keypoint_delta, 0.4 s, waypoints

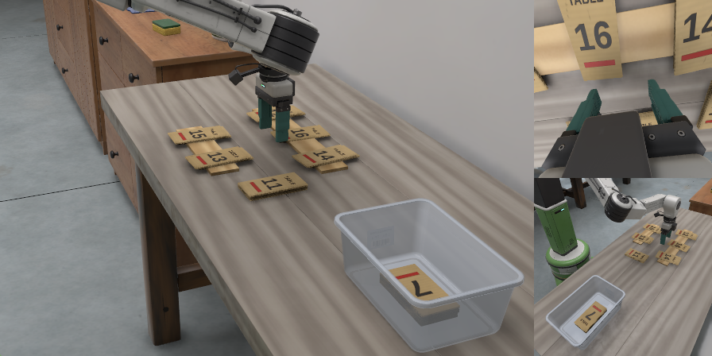R 17 655 1594, 0 100 -1, 42 -1 -91, 76. Base. Camera 1498, 0 44 90, 100 0 0

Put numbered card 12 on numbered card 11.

R502499659498501501503501503 B500500500
